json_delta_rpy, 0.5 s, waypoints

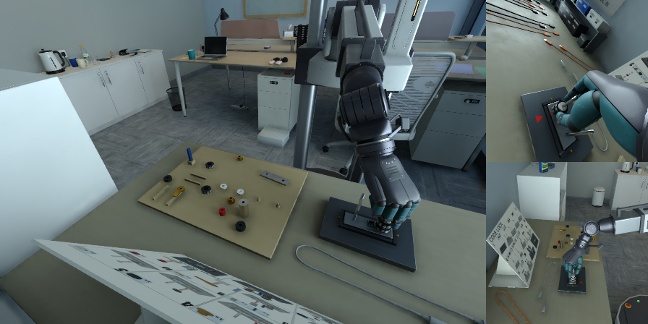R 670 194 68, -6 6 -100, 77 64 -1, 11, tips 15 26 122, 15 70 123, 7 34 81, -9 31 77, -18 31 68. Base. Camera 1068 87 443, -70 -40 -59, -46 89 -6

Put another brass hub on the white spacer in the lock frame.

{"arm": {"position": {"x": 0.7, "y": 0.3, "z": 20.4}, "thumb": {"thumb_x": 0.4, "thumb_y": 0.1, "thumb_z": -0.7}, "index": {"index_x": -0.1, "index_y": -0.2, "index_z": 0.0}, "middle": {"middle_x": -1.0, "middle_y": 2.1, "middle_z": 6.2}, "ring": {"ring_x": 0.0, "ring_y": 0.7, "ring_z": 1.0}, "little": {"little_x": 0.0, "little_y": 1.0, "little_z": 2.0}}}
